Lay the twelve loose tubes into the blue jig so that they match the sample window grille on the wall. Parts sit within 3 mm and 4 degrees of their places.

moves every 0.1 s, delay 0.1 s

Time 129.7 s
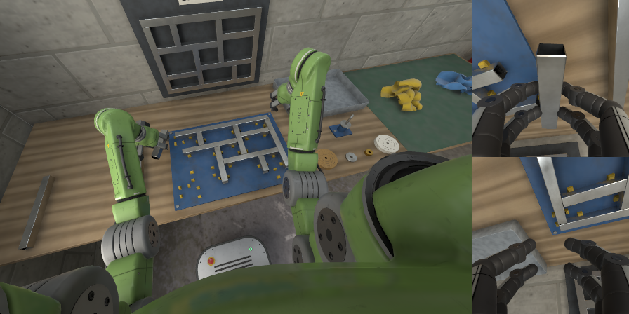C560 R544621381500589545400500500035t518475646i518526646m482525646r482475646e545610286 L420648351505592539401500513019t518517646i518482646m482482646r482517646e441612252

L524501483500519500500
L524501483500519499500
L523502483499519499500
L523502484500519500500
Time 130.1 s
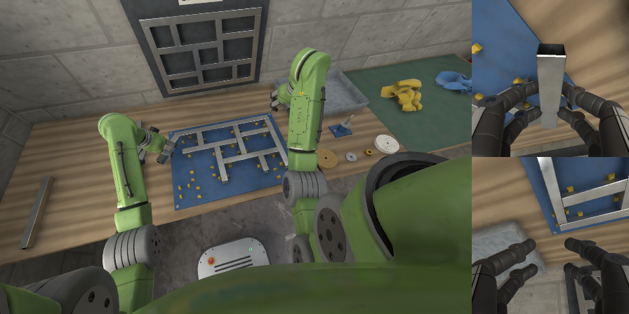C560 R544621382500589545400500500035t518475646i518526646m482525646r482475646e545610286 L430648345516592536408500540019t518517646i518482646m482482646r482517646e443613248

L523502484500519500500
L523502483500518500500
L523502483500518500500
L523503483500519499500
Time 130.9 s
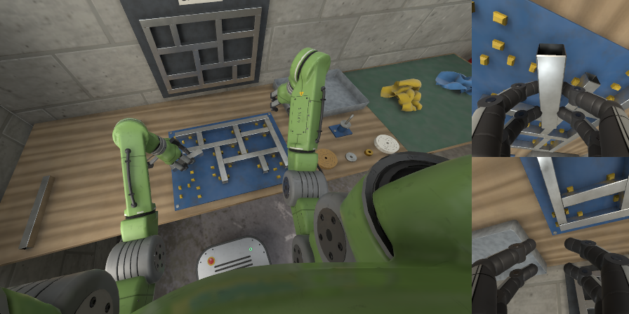C560 R544621382500589545400500500035t518475646i518526646m482525646r482475646e545610286 L450649333532592523443500582019t518517646i518482646m482482646r482517646e446614242

L523504483500518499500
L522504484500518499500
L519504486500515500500
L515504489500512500500
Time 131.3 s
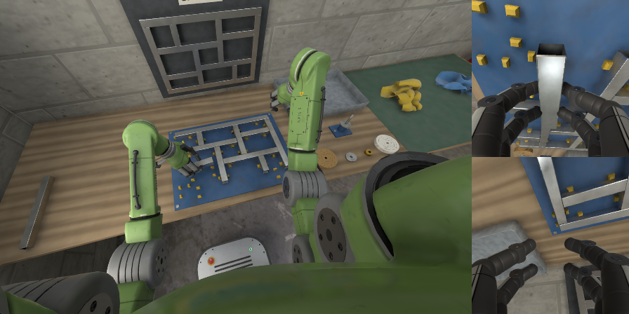C560 R544621382500589545400500500035t518475646i518526646m482525646r482475646e545610286 L460650327537592514466500594019t518517646i518482646m482482646r482517646e448613241

L509503493
L502501496500502500500
hold
hold
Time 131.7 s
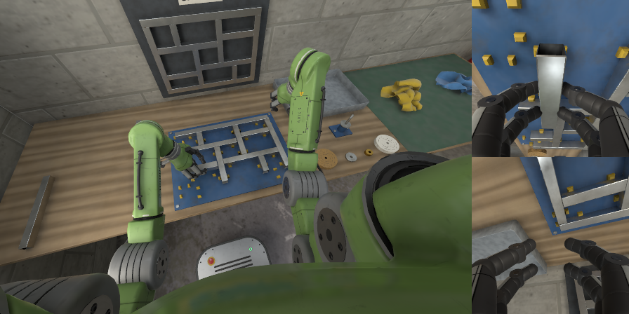C560 R544621382500589545400500500035t518475646i518526646m482525646r482475646e545610286 L463650325538592510474500597019t518517646i518482646m482482646r482517646e448613240

L500501497
hold
hold
L500501497
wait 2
L500509497
L500517496
L501517497500499500500
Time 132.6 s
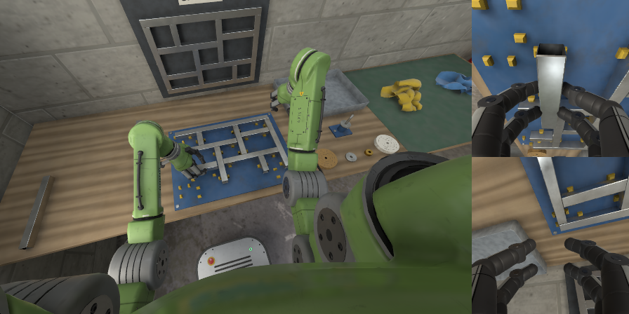C560 R544621382500589545400500500035t518475646i518526646m482525646r482475646e545610286 L463652325538592510474500597019t518517646i518482646m482482646r482517646e448614240

L502512498
L502508498
L502507497
L501508498
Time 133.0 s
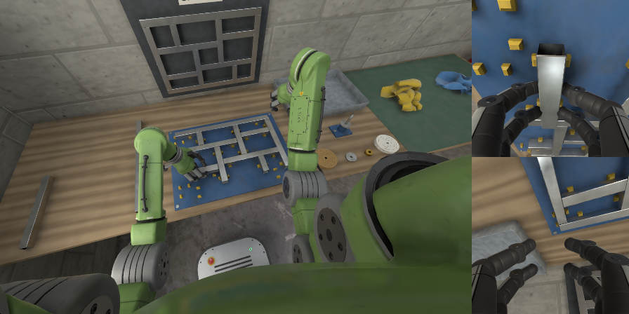C560 R544621382500589545400500500035t518475646i518526646m482525646r482475646e545610286 L463657325538592510473500596019t518517646i518482646m482482646r482517646e448617239

L500510498
L500507497
hold
hold
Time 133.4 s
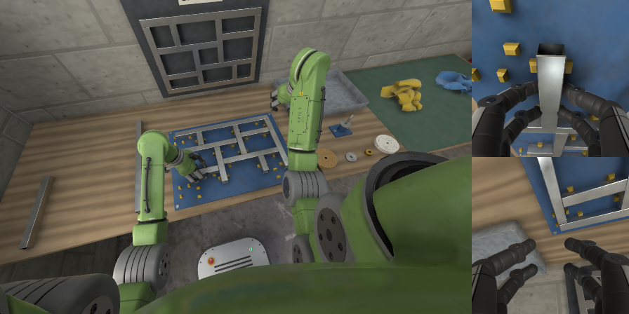C560 R544621382500589545400500500035t518475646i518526646m482525646r482475646e545610286 L463660325538592511473500596019t518517646i518482646m482482646r482517646e448618239

hold
L500503497t500492497i500512496m500512496r500488496
L500504497t500499500i500501500m500501500r500499500
Lt500501500i500499500m500499500r500501500
Lt500501500i500498500m500498500r500501500
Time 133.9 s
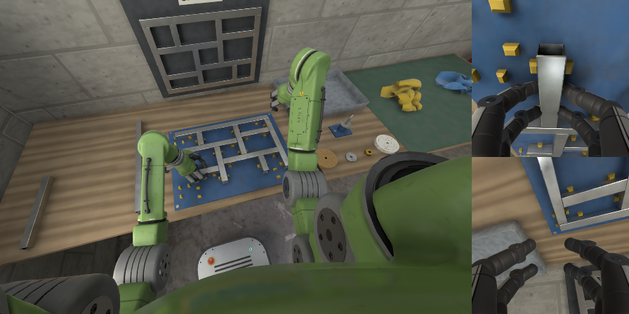C560 R544621382500589545400500500035t518475646i518526646m482525646r482475646e545610286 L463660325538592511473500596020t518518646i518481646m482481646r482518646e448618239

L500501497t500502500i500498500m500498500r500502500
L500496497t500502500i500497500m500498500r500502500
L501482498t500506500i500494501m500496500r500506500
L498470499i500496501m500496500
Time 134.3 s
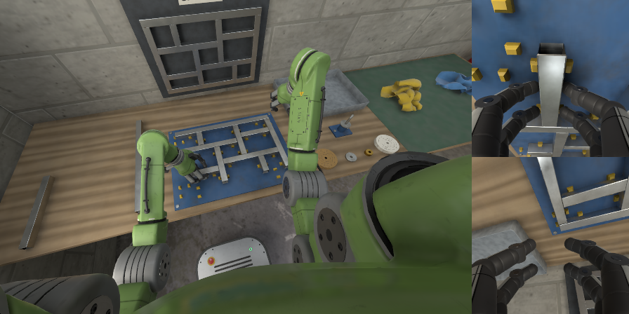C560 R544621382500589545400500500035t518475646i518526646m482525646r482475646e545610286 L463659325538592511473500596026t518521646i518479646m482479647r482521647e448618239

L485474503500502500500
L470486508i500499500
L456492507500498500500
R500501498 L448494502500492500500
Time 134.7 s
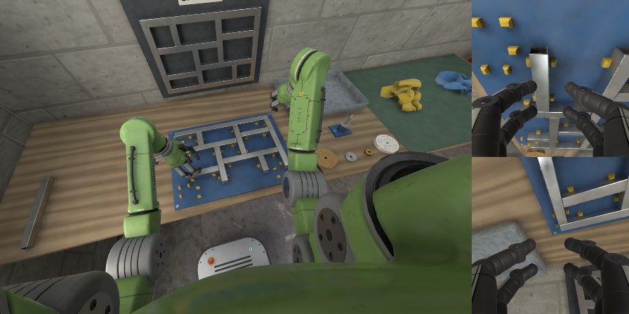C560 R544621382500589545400500500035t518475646i518526646m482525646r482475646e545610286 L455649328538592510475500597034t518525646i518475647m482475647r482525647e446612244

L445495496500488500500
L446497491500486500500
L446498487500484501500
L447499485500483501500
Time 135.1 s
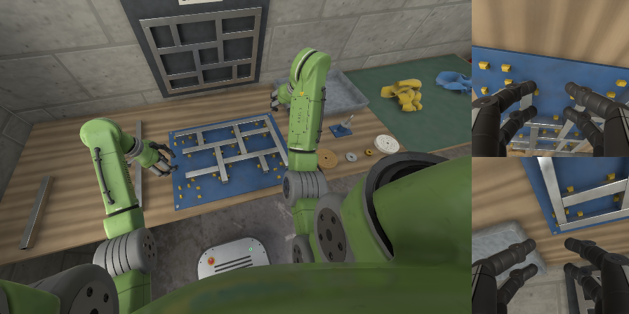C560 R544621381500589545400500500035t518475646i518526646m482525646r482475646e545610286 L432647327536592516458500591035t518525646i518475647m482475647r482526647e442610244

L447500483500482501500
L448500482500482500500
L448500481500482500500
L448501481500482501500
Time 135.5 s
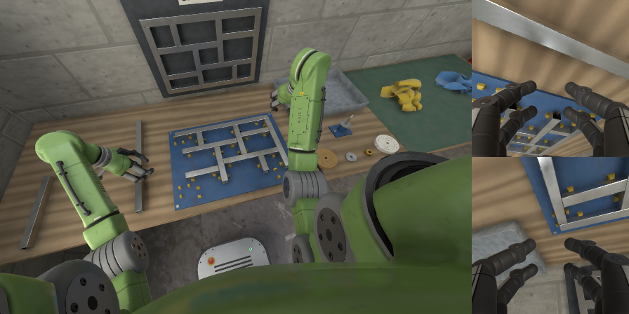C560 R544621382500589545400500500035t518475646i518526646m482525646r482475646e545610286 L409646321531592525436501577035t518525646i518475647m482475647r482526647e437609242

L448502480500481501500
L449501479500481501500
L450501479500481501500
L450501479500481501500
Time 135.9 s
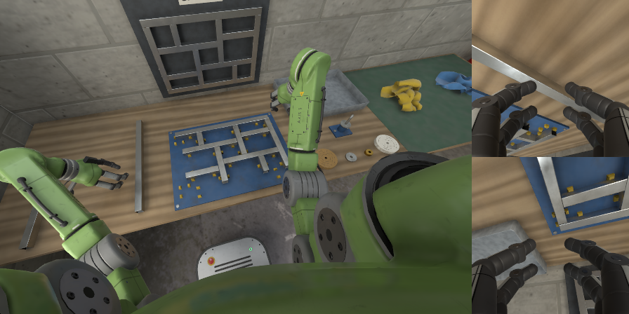C560 R544621382500589545400500500035t518475646i518526646m482525646r482475646e545610286 L387647313523592533418500557035t518525646i518475647m482475647r482526647e431609240

L449501478500481501500
L450502478500481500500
L450502478500481500500
L450502479500481501500
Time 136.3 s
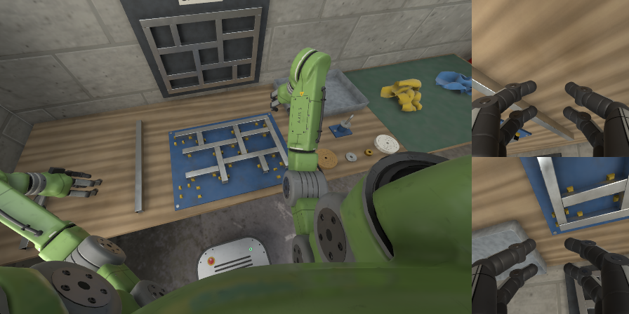C560 R544621382500589545400500500035t518475646i518526646m482525646r482475646e545610286 L365647304514592538405501532035t518525646i518475647m482475647r482526647e424609239

L450502479499482501500
L450502479499482501500
L451502479500482501500
L451502480500481501500
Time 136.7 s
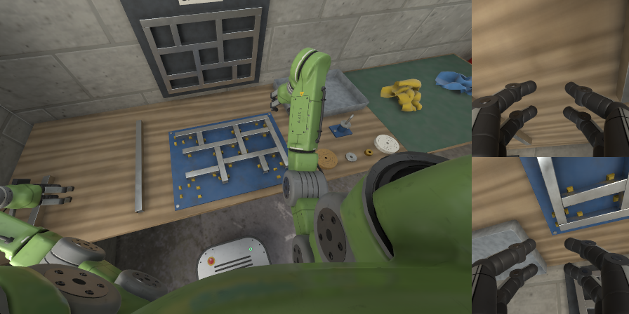C560 R544621382500589545400500500035t518475646i518526646m482525646r482475646e546610286 L343648295504592539400501506035t518525646i518475647m482475647r482526647e413608239

L451503481500482501500
L452503482500483502500
L459502485500486502500
L469502489500490501500
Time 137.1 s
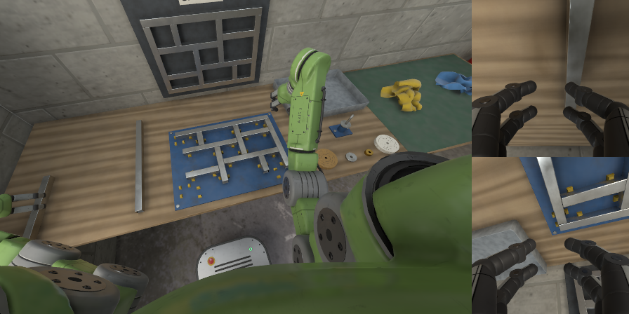C560 R544621382500589545400500500035t518475646i518526646m482525646r482475646e546610286 L322649287493592539402501481035t518525646i518475647m482475647r482526647e402605238

L483501494500494501500
hold
Le493505511
hold
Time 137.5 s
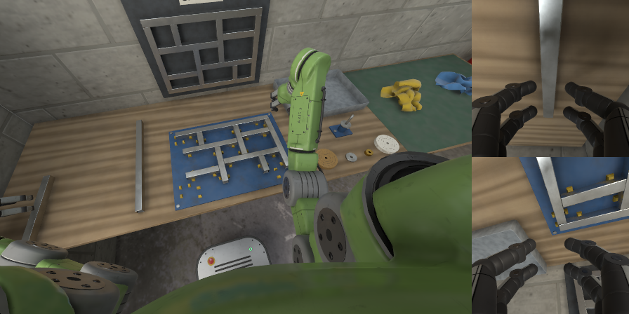C560 R544621382500589545400500500035t518475646i518526646m482525646r482475646e546610286 L315649285490592539403500474035t518525646i518475647m482475647r482526647e396603237

hold
L502514500
L503527500
L503529500
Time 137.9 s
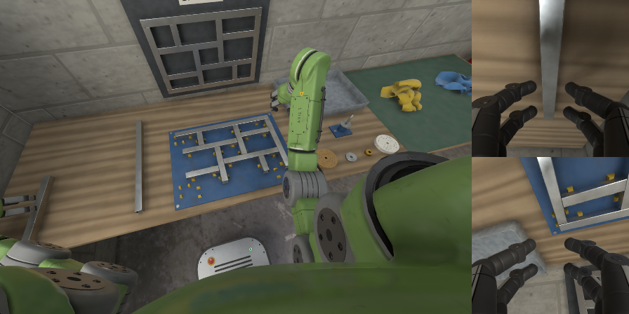C560 R544621382500589545400500500035t518475646i518526646m482525646r482475646e546610286 L315653286490592538403500474035t518525646i518475647m482475647r482526647e396605238

L502521499
L502514499
L503510498t500498500i500503500m500503500r500497500
L503506499t500495500i500505500m500505500r500495500
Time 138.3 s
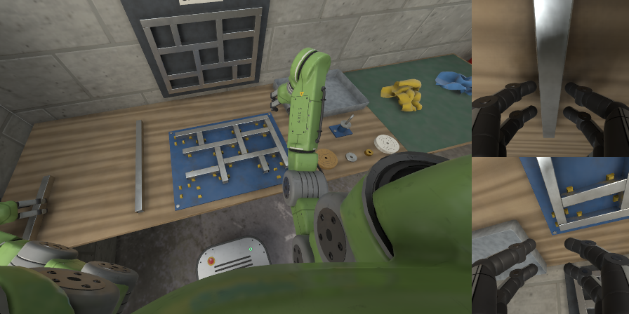C560 R544621382500589545400500500035t518475646i518526646m482525646r482475646e546610286 L315662286490592538403500474035t518525646i518475647m482475647r482526647e397609238

L502504499i500505500r500495500
Lt500495500i500505500m500505500r500495500
Lt500495500i500505500m500505500r500495500
Li500505500
